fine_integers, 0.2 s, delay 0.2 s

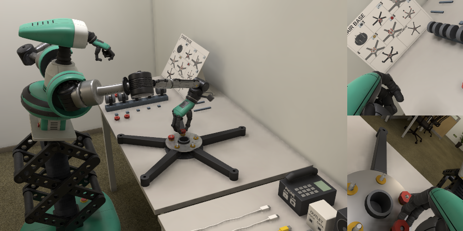R 534 -289 66, -4 -2 -100, -98 -18 4, 21, tips 15 29 124, 23 66 125, 6 65 125, -10 43 56, -22 42 51. L 356 462 182, 1 1 -100, -97 26 -1, 21, tips 17 -22 107, 17 -72 108, 7 -44 75, -9 -40 66, -22 -39 60. Base. Camera -54 -1736 954, 31 83 -46, 93 -37 -3
53421,-28919,6593,23841,-19803,-198,2116,1484,2939,12385,2337,6640,12528,588,6469,12509,-1003,4330,5573,-2180,4162,5127,35634,46220,18209,-19056,24771,-15,2099,1698,-2180,10678,1693,-7155,10789,655,-4402,7477,-949,-4029,6567,-2160,-3908,5980,0,0,0

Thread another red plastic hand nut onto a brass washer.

53406,-28913,6367,21857,-22031,-241,598,1689,4841,11779,2205,5571,12207,543,5504,12174,-1017,4360,5547,-2110,4073,5212,35609,46246,18212,-19054,24769,-18,2100,1645,-2239,10725,1668,-7100,10771,602,-4365,7450,-951,-3960,6535,-2133,-3920,5920,4,4,3
